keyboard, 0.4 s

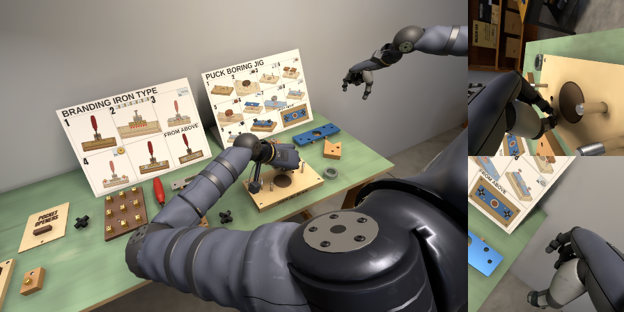R 416 422 785, 0 100 0, -52 0 86, 47, tips 15 5 124, 15 89 126, 6 44 74, -10 40 66, -22 39 60. L 121 535 523, 9 83 55, -99 3 13, 0, tips 15 -34 125, 17 -52 126, 6 -45 63, -11 -43 56, -22 -42 51. Base. Camera 1454, -6 67 74, 100 9 0

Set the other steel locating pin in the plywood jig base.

R> x1 L> a5 q15
